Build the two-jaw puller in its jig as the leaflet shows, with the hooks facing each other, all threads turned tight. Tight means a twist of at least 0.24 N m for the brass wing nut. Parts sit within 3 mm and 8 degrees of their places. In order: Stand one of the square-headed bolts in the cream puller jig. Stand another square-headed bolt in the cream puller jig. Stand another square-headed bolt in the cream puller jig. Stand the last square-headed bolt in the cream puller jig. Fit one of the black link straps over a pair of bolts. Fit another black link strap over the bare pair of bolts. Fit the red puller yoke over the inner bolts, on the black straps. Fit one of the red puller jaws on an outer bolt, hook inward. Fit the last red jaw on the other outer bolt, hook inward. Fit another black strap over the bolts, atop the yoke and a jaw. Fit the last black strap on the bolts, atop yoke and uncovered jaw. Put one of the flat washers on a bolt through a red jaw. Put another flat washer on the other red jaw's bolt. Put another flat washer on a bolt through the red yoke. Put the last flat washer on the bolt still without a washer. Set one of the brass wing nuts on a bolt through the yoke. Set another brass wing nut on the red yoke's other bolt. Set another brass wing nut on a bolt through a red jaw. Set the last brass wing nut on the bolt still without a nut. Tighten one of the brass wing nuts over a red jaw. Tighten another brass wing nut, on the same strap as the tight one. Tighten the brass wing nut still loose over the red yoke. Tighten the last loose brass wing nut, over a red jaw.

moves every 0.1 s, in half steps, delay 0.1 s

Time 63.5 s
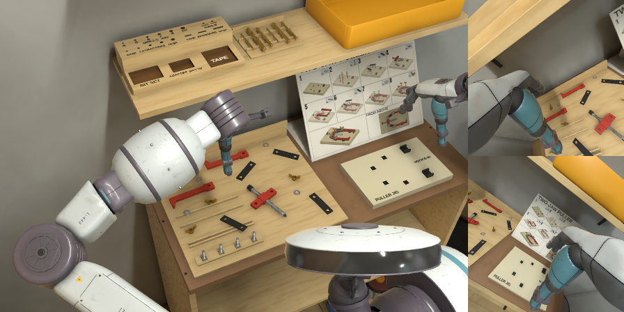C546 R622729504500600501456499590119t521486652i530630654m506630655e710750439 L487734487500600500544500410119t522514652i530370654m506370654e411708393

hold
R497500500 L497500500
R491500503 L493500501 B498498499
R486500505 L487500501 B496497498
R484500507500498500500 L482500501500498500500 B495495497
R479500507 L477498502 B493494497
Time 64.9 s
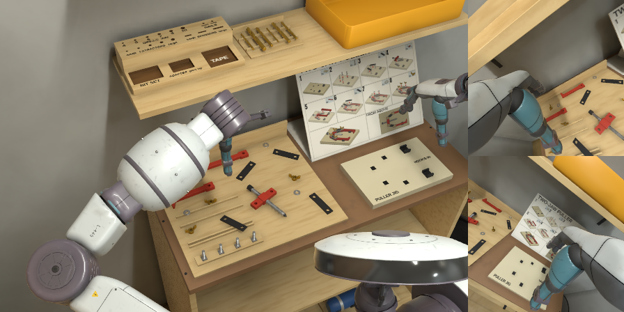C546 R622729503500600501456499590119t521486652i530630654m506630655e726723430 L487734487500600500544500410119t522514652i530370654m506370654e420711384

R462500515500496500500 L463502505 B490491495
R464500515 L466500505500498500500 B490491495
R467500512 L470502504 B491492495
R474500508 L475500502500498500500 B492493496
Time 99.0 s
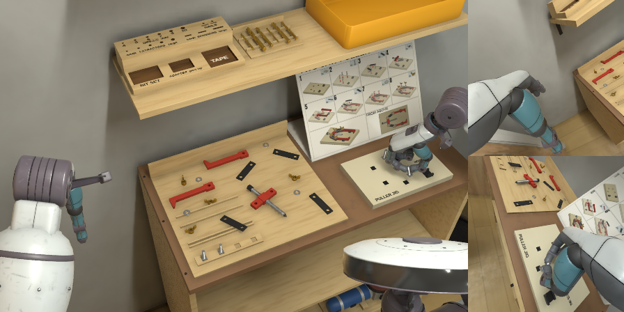C546 R623778505522597491413524544000t524544633i527568635m509555581e727735439 L414714426500600500539500408119t522514652i530370654m506370654e414724308

hold
hold
R499512501499502496500
R497524503500502492500
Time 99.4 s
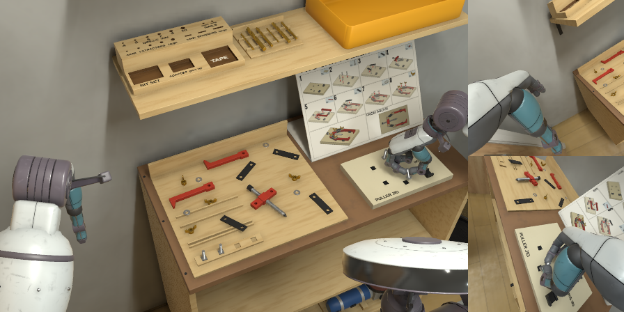C546 R623779505523597491414524544000t524544633i527568635m509555581e726736440 L414714426500600500539500408119t522514652i530370654m506370654e414724308

R497524503500502494500
R497514500
R500506500
R500504500
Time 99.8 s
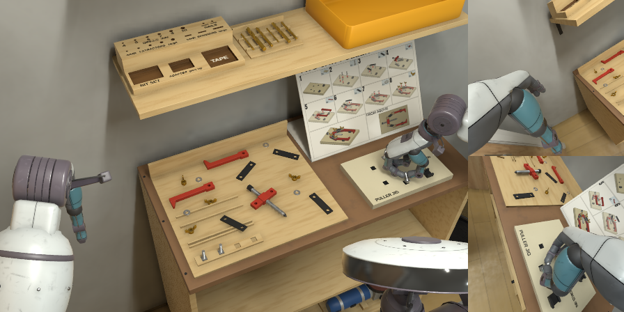C546 R622783506526596490415527545000t524544633i527568635m509555581e726736441 L414714426500600500539500408119t522514652i530370654m506370654e414724308

R496504501
R493504501
R491502503
R494500503501500504500
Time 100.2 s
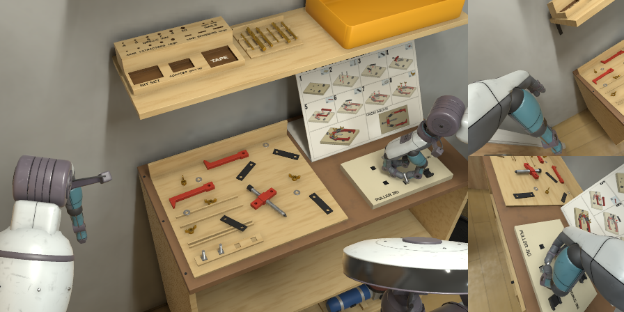C546 R622784506526596490415527545000t524544633i527568635m509555581e725737441 L414714426500600500539500408119t522514652i530370654m506370654e414724308

R500500500507500516500
R507502496511500526500
R511502495514500531500
R511504497514500534500
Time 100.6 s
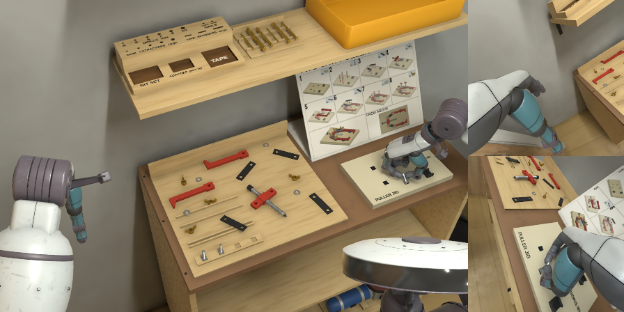C546 R621784506510599497412511546000t524544633i527568635m509555581e731736432 L414714426500600500539500408119t522514652i530370654m506370654e414724308

R511504497512500533500
R511504497511500528500
R507506499507500518500
R504504499
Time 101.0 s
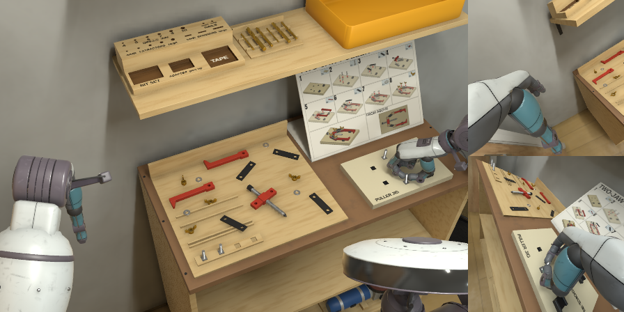C546 R623784506492600504412491546000t524544633i527568635m509555581e738735421 L414714426500600500539500408119t522514652i530370654m506370654e414724308

R500504500499500499500
R500502500
hold
hold
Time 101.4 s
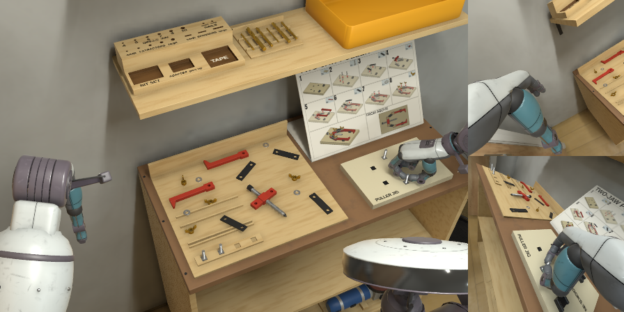C546 R623784505492600504412491546000t524544632i528568635m509555581e738735421 L414714426500600500539500408119t522514652i530370654m506370654e414724308

hold
Rt500502500i500498499
Rt500500499i500499500
Rt500499500i500501500
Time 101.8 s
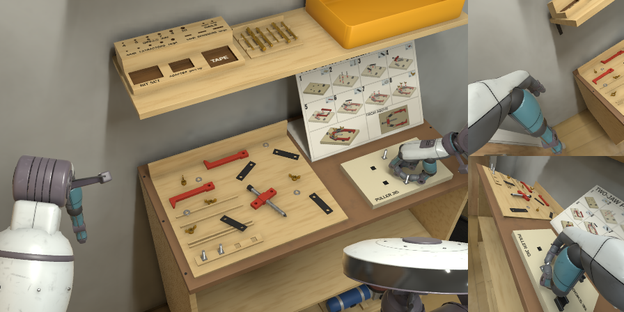C546 R623784505492600504412491546000t524544633i528568635m509555581e738735421 L414714426500600500539500408119t522514652i530370654m506370654e414724308

Rt500499500
Rt500499500i500502500
Rt501498500i500502500
Rt500494501i499506500m500500501
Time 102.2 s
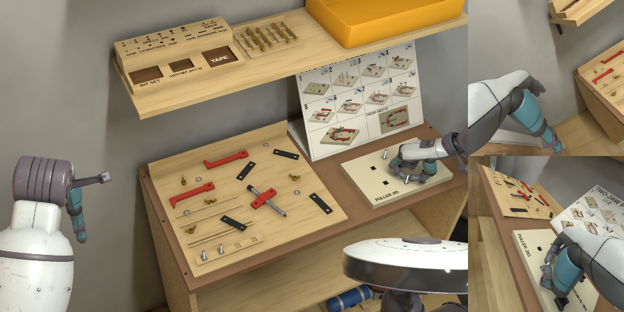C546 R623785505492600504412491546000t524542633i527570635m509555581e738735421 L414714426500600500539500408119t522514652i530370654m506370654e414724308

Rt500492501i498510500m500499506
Rt500494500m500500507
Rt500498500i499505500m500500508
Rt500501500m500500506
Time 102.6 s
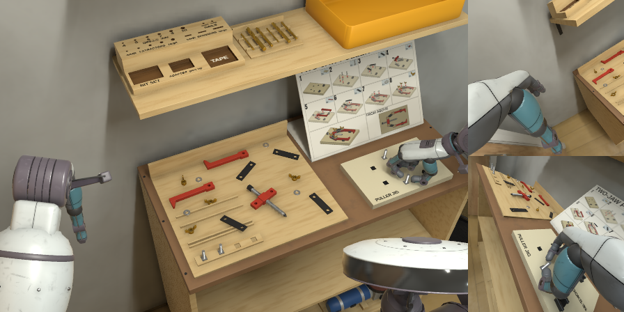C546 R623785505492600504412491546011t524535633i526579635m509554588e738735421 L414714426500600500539500408119t522514652i530370654m506370654e414724308

hold
R500494500m500500502
R500486500
R500474500m500500501
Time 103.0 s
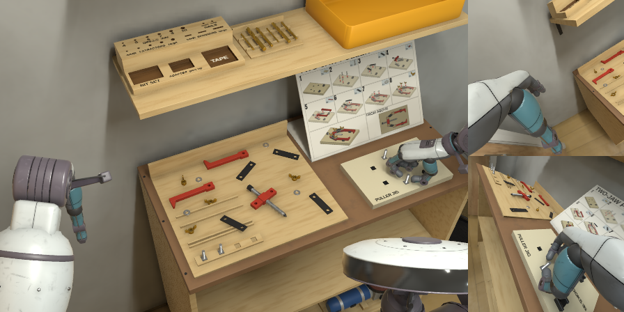C546 R623784505492600504412491546010t524536633i526580635m509554592e738735421 L414714426500600500539500408119t522514652i530370654m506370654e414724308

R499462501
R499458501499500499500
R500460500
R500474500
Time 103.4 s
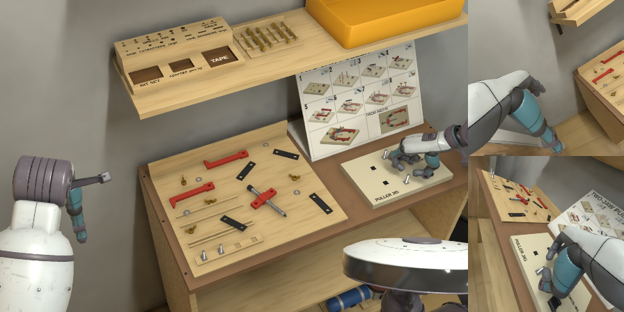C546 R623776506492600504412492546010t524536633i526580635m509554593e737734422 L414714426500600500539500408119t522514652i530370654m506370654e414724308

R500488500
hold
hold
R475496491
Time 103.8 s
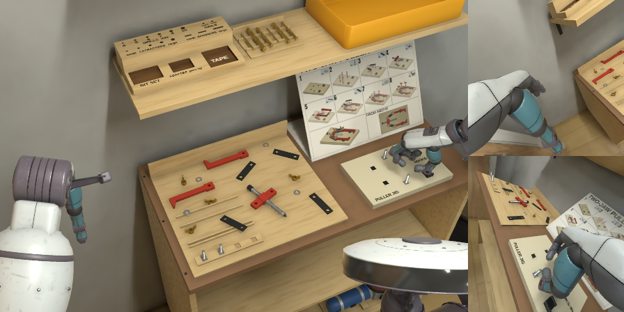C546 R623773505493600503412492546010t524536633i526580635m509554593e737734422 L414714426500600500539500408119t522514652i530370654m506370654e414724308

R447494479
R421496470501498499500
R404498465501498501500
R396500462501498501500
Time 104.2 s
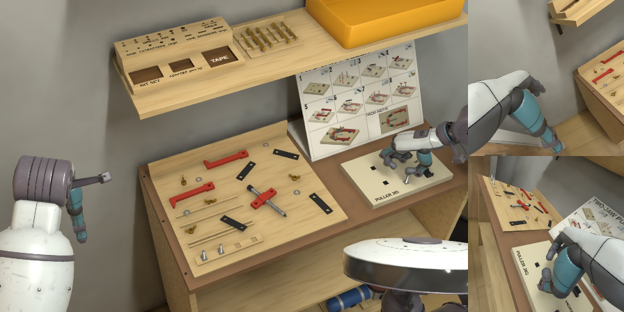C546 R607772500492600504411492546010t524536633i526580635m509554593e732736431 L414714426500600500539500408119t522514652i530370654m506370654e414724308

R397502460e459500567
R397500460500496500500e449494571
R390496459e444492577
R390498459501498501500
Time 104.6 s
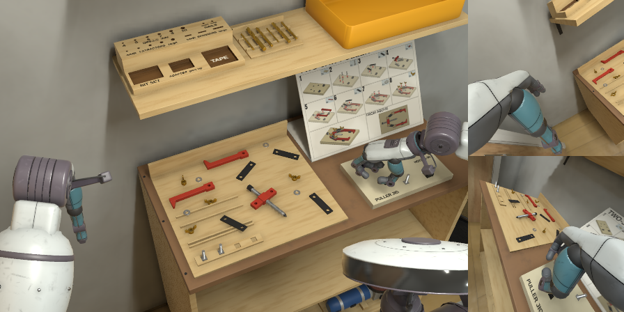C546 R588772492493600504411492544010t524536633i526580635m509554593e721735446 L414714426500600500539500408119t522514652i530370654m506370654e414725309

R397502460501498501500
R397500460
R397500460500498503500e420498572
R397500460500496503500e411494569
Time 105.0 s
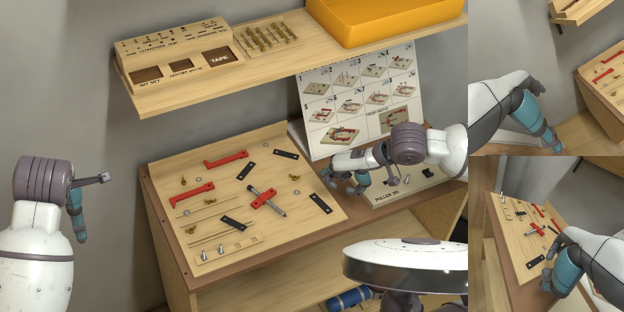C546 R566772483492600504410491543010t524536633i526580635m509554593e705736463 L414714426500600500539500408119t522514652i530370654m506370654e414725309

R397500460e408496566
R397500460501498501500e400496563
R397500460501498501500e396496559
R397500460e390496553
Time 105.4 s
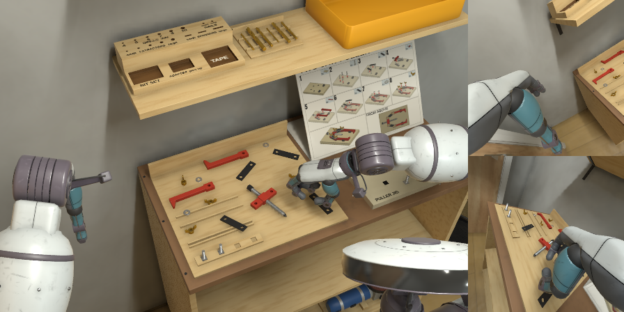C546 R543772475491600504409491541010t524536633i526580635m509554593e683734477 L414714426500600500539500408119t522514652i530370654m506370654e414725309

R397500460501498501500e385498548
R397500460501496501500e383496541
R397500460e383498535
R397498460e386498529
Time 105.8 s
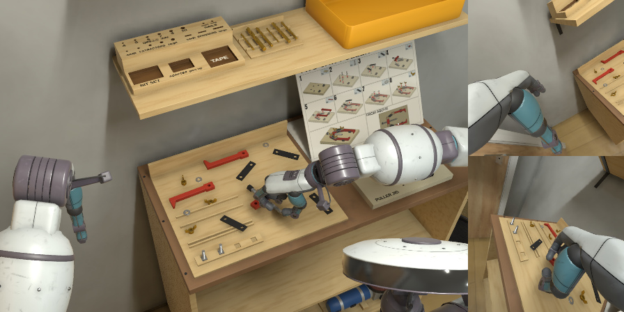C546 R518773465491600504409491539010t524536633i526580635m509554593e658734486 L414714426500600500539500408119t522514652i530370654m506370654e414724309

R397500460501498501500e385498522
R399500462e387496515
R403500463501498501500e391498508
R423506469e414502503
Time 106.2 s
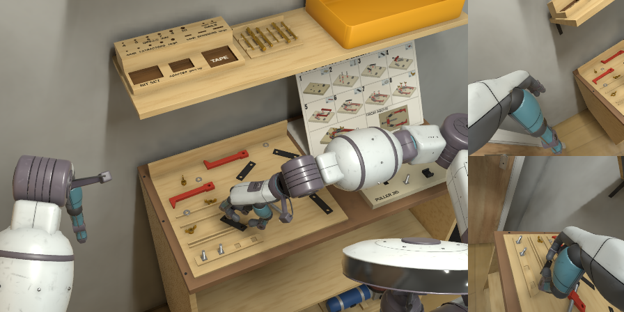C546 R496773457491600504408491538010t524536633i526580635m509554593e632733489 L414714426500600500539500408119t522514652i530370654m506370654e414725309

R447510479500498503500e441508499
R473506490e475506500
hold
R501498499501500501500
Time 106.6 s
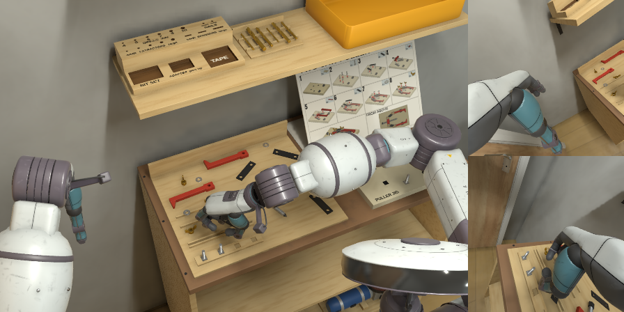C546 R489774454491599504408490537010t524536633i526580635m509554593e624733489 L414714426500600500539500408119t522514652i530370654m506370654e414725309

hold
R499504499
R497518489500498500500
R499536476500494500500
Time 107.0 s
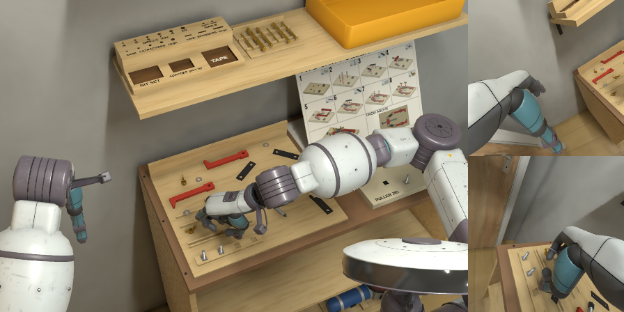C546 R489775453490599504408490537010t524536633i526580635m509554593e624734489 L414714426500600500539500408119t522514652i530370654m506370654e414725308

R499542476
R497540486500498500500
R499532493
R501524499e503510500
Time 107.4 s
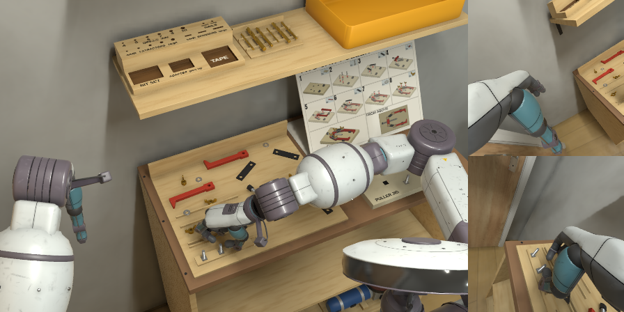C546 R488784449490599504407490535010t524536633i526580635m509554593e622740489 L414714426500600500539500408119t522514652i530370654m506370654e414725309

R500512500
R500502500
hold
hold
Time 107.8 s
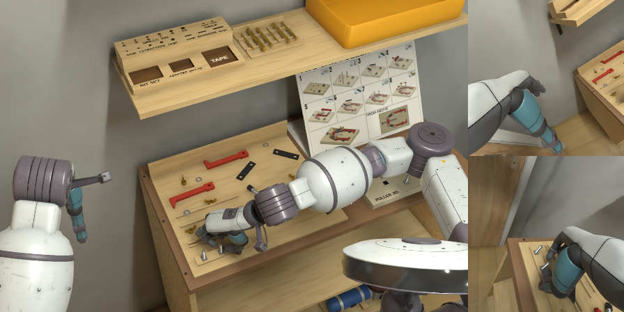C546 R488785449490599504407490535010t524537633i526579635m509554593e623740489 L414714426500600500539500408119t522514652i530370654m506370654e414725309

Rt500501500i500498500
Rt501505500i501495500
hold
Rt500504500i500495500
Rt500502500i501495500
Rt500502500i501495500
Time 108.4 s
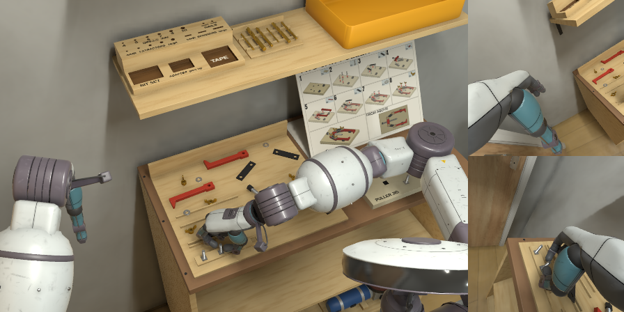C546 R488785449490599504407490535002t524541633i527573635m509554593e623740489 L414714426500600500539500408119t522514652i530370654m506370654e414725309

Rt500503500i501495500
Rt500504500i500495500
Rt500504500i500495500
Rt500500499i500499499
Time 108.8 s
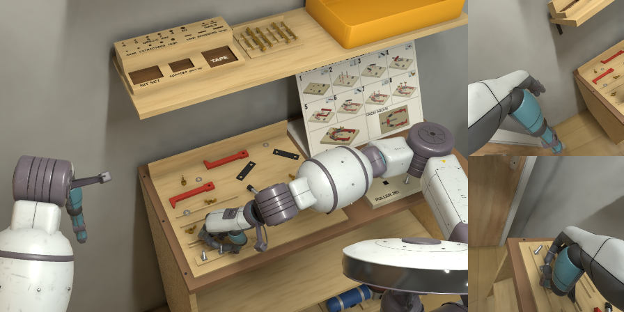C546 R488785449490599504407490535000t524544634i527568636m509554593e623740489 L414714426500600500539500408119t522514652i530370654m506370654e414725309

Rt500502498i500498498m500500498
Ri501498498m500499496
Rt501504499i501497499
R500492500m500500496
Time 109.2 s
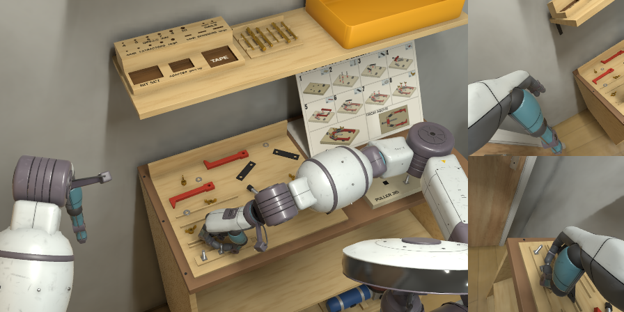C546 R488785449490599504407490535000t524544633i528568635m509554590e623740489 L414714426500600500539500408119t522514652i530370654m506370654e414725309

R500484500m500500496
R500472500m500500496
R500466500i500496498m500500496
R500476500
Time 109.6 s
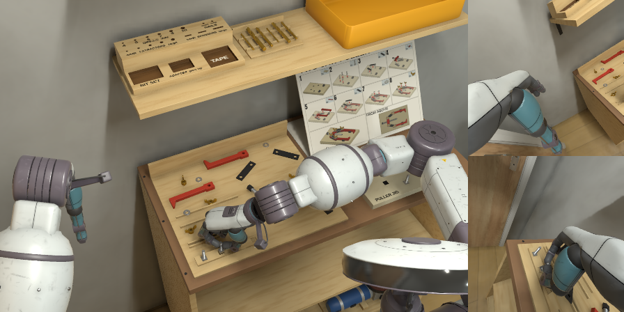C546 R488780449490599504407489534000t524545633i528568635m509553585e623737489 L414714426500600500539500408119t522514652i530370654m506370654e414725309

Rm500501497
hold
hold
R501474501m500501499e504480501
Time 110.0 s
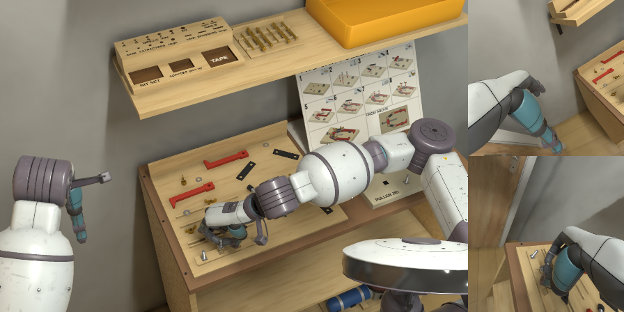C546 R489779449490599504407490535000t524544633i527568635m509554582e622737489 L414714426500600500539500408119t522514652i530370654m506370654e414725309

R510450507e511464500
R538456525500500497500e542470501
R567476543497502494500e575484500
R585492554496502493500e592496497
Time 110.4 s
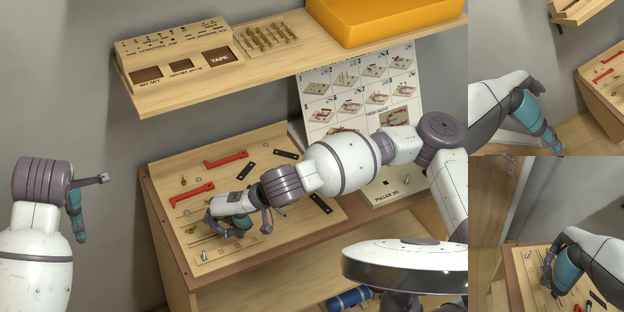C546 R496771454492600504407491535000t524544633i527568635m509555581e631731489 L413714426500600500539500408119t522514652i530370654m506370654e414725308

R588498557496502493500e596498493
R587502555497502491500e596498490
R584500555497502491500e589496486
R584500555497502491500e589500483
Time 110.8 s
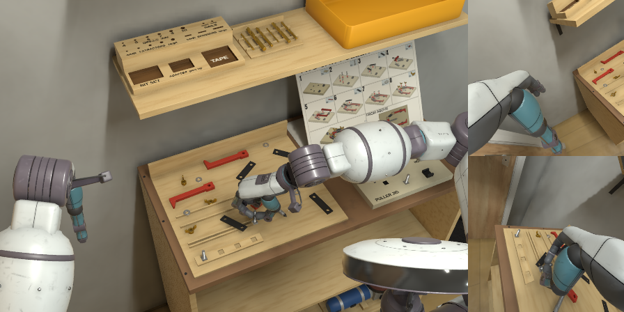C546 R515771466497600502407497537000t525545633i528567635m509555581e652731487 L414714426500600500539500408119t522514652i530370654m506370654e414725309

R585498557497502491500e585498479
R588500557496504490500e582496476
R587500555497504491500e582498473
R587500555497502491500e578502472
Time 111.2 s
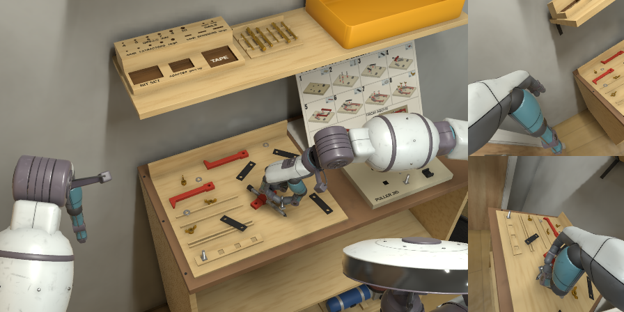C546 R534771478503600500408503539000t525545633i528567635m509555581e671731482 L414714426500600500539500408119t522514652i530370654m506370654e414724308

R585500557497502491500e574502470
R585500557497502491500e563500470
R585500554497502491500e561498468
R587500555497502491500
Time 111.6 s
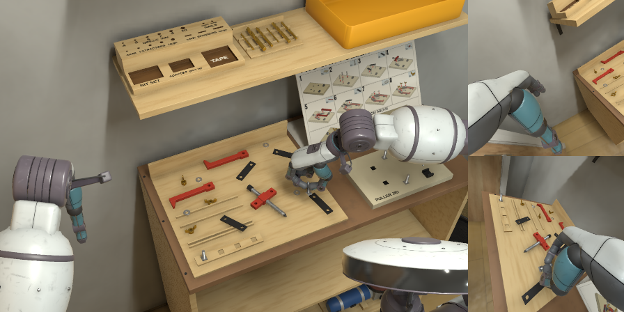C546 R556771491509600497409509540000t525545633i528567635m509555581e686731475 L414714426500600500539500408119t522514652i530370654m506370654e414725308

R587500555497504491500
R587500555497504491500
R585500557497502491500e546498470
R585500557497502491500e541498471
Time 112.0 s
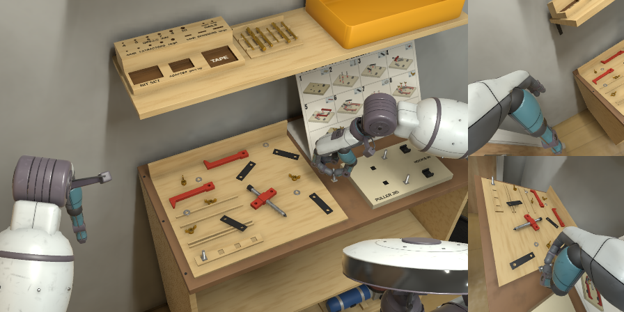C546 R575771503514599495410515541000t525545633i528567635m509555581e698732468 L414714426500600500539500408119t522514652i530370654m506370654e414725308

R585500554497502491500e537498472
R585500554497502491500t500504498e532498475
R587500555497502491500e532502475
R583508554497502491500e524500479
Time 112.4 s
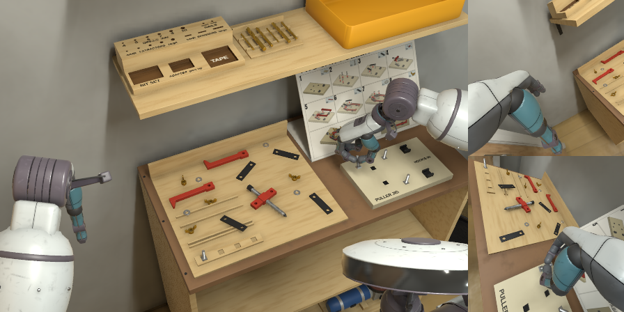C546 R591771514519598493412520542000t524545633i528567635m509555581e706732462 L414714426500600500539500408119t522514652i530370654m506370654e414725309

R573518546497502491500
R545532529500502494500
R517544509
R501530501
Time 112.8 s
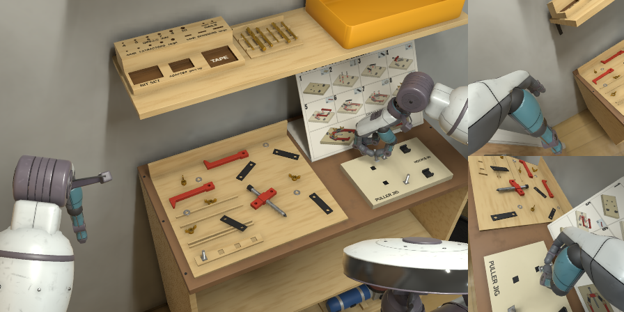C546 R602778520522597492413524543000t524545633i528567635m509555581e709734459 L414714426500600500539500408119t522514652i530370654m506370654e414724308

R499510501
R499500499
hold
hold
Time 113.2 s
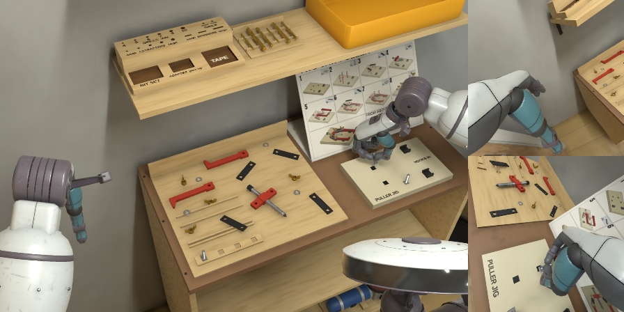C546 R601778520522597492413524543000t524545633i528567635m509555581e709735459 L414714426500600500539500408119t522514652i530370654m506370654e414724308

hold
R499508501499496499500
R499514501499492499500
R499516501499492499500
R499514501499492499500
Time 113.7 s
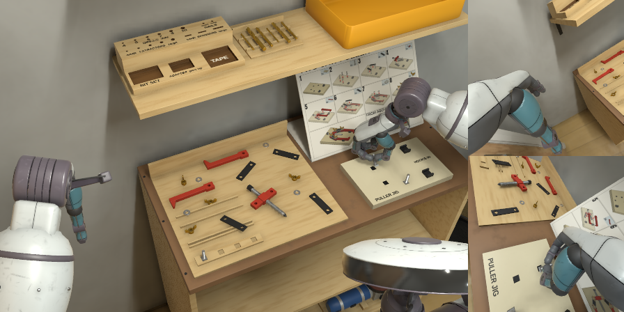C546 R601780520523597492412525540000t524545633i528567635m509555581e709735459 L414714426500600500539500408119t522514652i530370654m506370654e414724308

R499512501
R500510500
R500508500
R499506501
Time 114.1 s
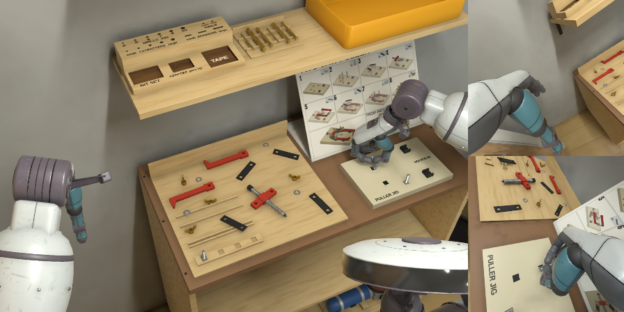C546 R601783521524597492411525537000t524545633i527568635m509555581e708736460 L414714426500600500539500408119t522514652i530370654m506370654e414724308

R496506501
R494506503
R494504503
R494504503501500504500
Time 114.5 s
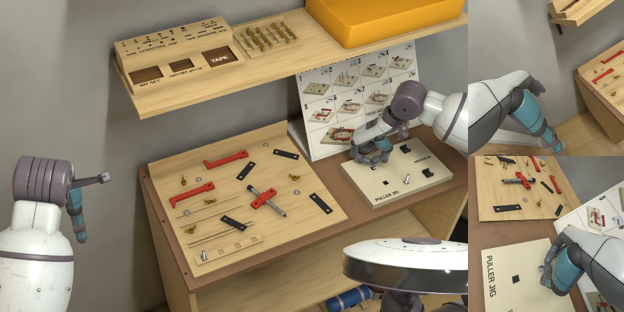C546 R600783521524597492411525537000t524545633i527568636m509555581e707736460 L414714426500600500539500408119t522514652i530370654m506370654e414724308

R500502500507500516500
R506500497511500526500
R511500495514500531500
R511502495514500534500
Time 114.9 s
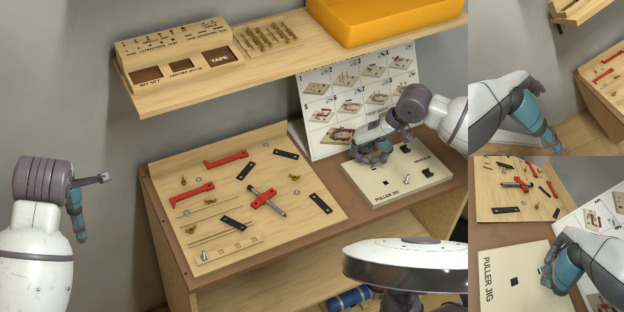C546 R600784521512599498408512538000t524545633i527568636m509555581e715738453 L414714426500600500539500408119t522514652i530370654m506370654e414724308

R511502495512500533500
R510504496511500528500
R507506499505500517500
R506506500
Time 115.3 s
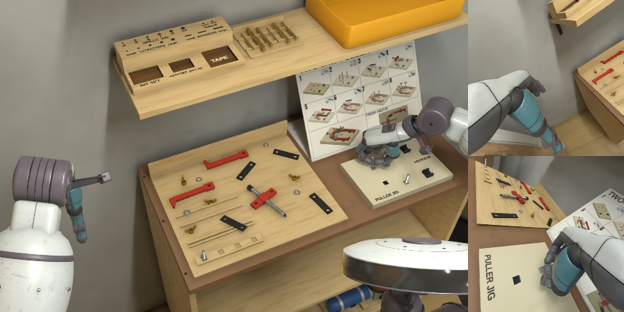C546 R601784521491599506408489538000t524545632i527568636m509555581e723739444 L414714426500600500539500408119t522514652i530370654m506370654e414724308

hold
R500502500499502499500
hold
hold
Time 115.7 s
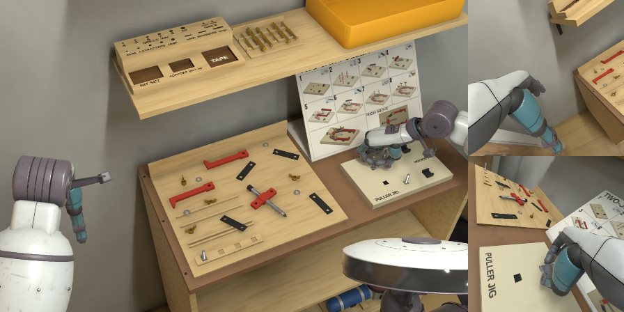C546 R602784520491599506408489539000t524545633i527568636m509555581e723739444 L414714426500600500539500408119t522514652i530370654m506370654e414724308

hold
Rt500501500i500498499
Rt500500499i500500501
Rt500499500i500501500
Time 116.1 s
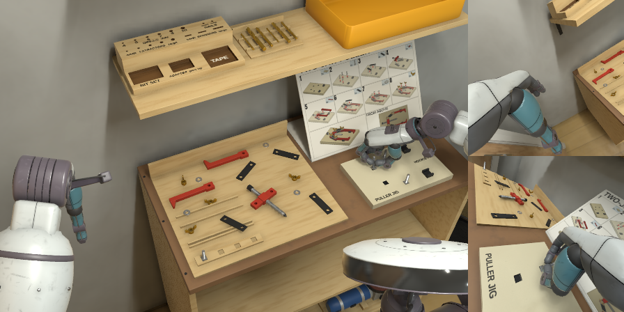C546 R602784520491599506408489539000t524545633i527568636m509555581e723739444 L414714426500600500539500408119t522514652i530370654m506370654e414724308

hold
Rt500497500i499503499m500500502
Rt500494501i499507500m500499506
Rt501491501i499510500m500499508
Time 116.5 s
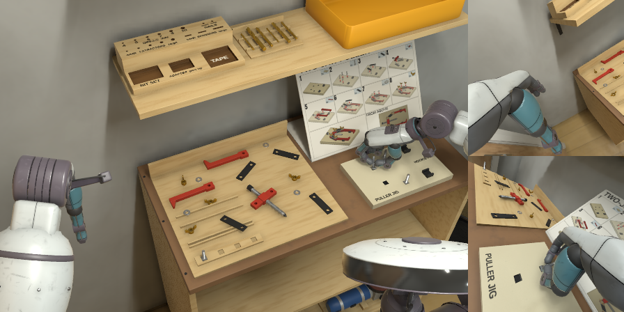C546 R602784520491599506408489539000t524543632i527570635m509555582e723739444 L414714426500600500539500408119t522514652i530370654m506370654e414724308

Rm500500507
Rt500497500i499505500m500500506
hold
R500494500
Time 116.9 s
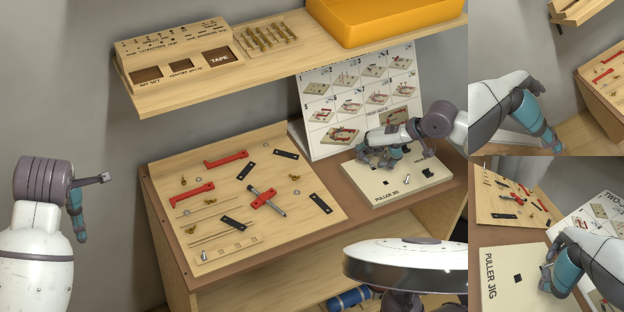C546 R602784520491599506408489539010t524536633i526579636m509554591e723739444 L414714426500600500539500408119t522514652i530370654m506370654e414724308

R500486500
R500476500
R500464500
R500460500
